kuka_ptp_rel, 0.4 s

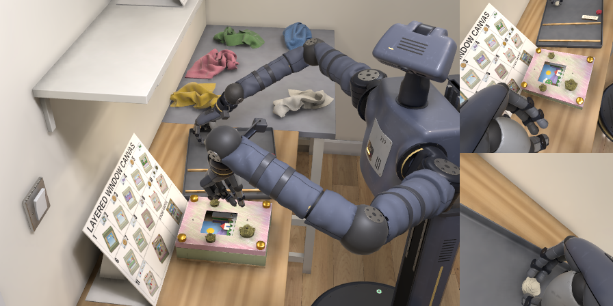R joints 79 79 -101 91 59 -39 46, 540 -521 30, 0 0 -100, 96 -29 0, 20, tips 15 28 124, 24 63 125, 6 64 125, -10 41 58, -21 40 52. L joints 107 40 -82 75 117 -97 -13, 529 191 345, -36 14 -92, -45 84 30, 4, tips 15 -37 125, 24 -56 125, 6 -56 125, -10 -40 67, -22 -39 60. Torso joints 658. Base. Camera 664 1133 1165, -10 -80 -59, -99 14 -2

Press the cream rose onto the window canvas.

R: PTP_REL {A1 1.67, A2 -2.11, A3 1.11, A4 15.87, A5 -11.09, A6 -12.65, A7 17.57}
R: GRIP(5.7)
R: SET_ring({ring_x -1.0, ring_y 0.7, ring_z -0.4})
L: PTP_REL {A1 0.05, A2 -0.07, A3 0.00, A4 -0.08, A5 0.01, A6 -0.05, A7 0.01}
L: GRIP(4.2)
